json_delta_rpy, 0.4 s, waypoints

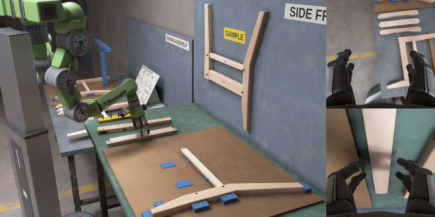R 414 -199 872, 21 -7 -98, 32 95 0, 73, tips 19 -45 146, 18 45 147, -18 45 146, -18 -45 147. L 329 689 1063, 22 43 -88, 89 -46 0, 126, tips 18 74 147, 18 -74 147, -18 -74 147, -18 74 147. Base. Camera -618 -1588 1646, 61 71 -36, 75 -66 -3

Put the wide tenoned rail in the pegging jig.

{"right": {"position": {"x": -0.2, "y": -0.1, "z": -29.7}, "grip": 0.45, "thumb": {"thumb_x": 0.0, "thumb_y": 9.5, "thumb_z": 0.0}, "index": {"index_x": 0.0, "index_y": -8.6, "index_z": 0.0}, "middle": {"middle_x": 0.0, "middle_y": -8.6, "middle_z": 0.0}, "ring": {"ring_x": 0.0, "ring_y": 8.6, "ring_z": 0.0}}, "left": {"position": {"x": 0.2, "y": -0.1, "z": 0.0}}}
